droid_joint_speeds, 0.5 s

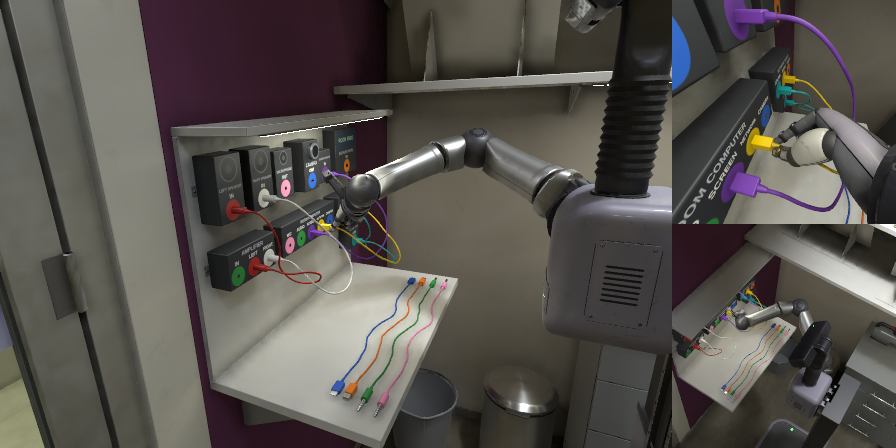R joints 117 40 58 98 59 88 -4, 606 -220 221, 74 -1 -68, -15 -98 -14, 0, tips 8 35 104, 15 47 106, 5 38 53, -8 36 47. Torso joints 801. Base. Camera 163 662 534, 42 -86 -30, -90 -43 -4

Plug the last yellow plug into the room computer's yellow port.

[-0.03, 0.02, 0.04, 0.01, -0.03, 0.02, -0.01, 0.84, -0.001, -0.055, 0.012, -0.009, 0.056, 0.012, 0.000, -0.003, 0.014, 0.000, -0.004, 0.014, 0.001, 0.000, 0.000, 0.000]
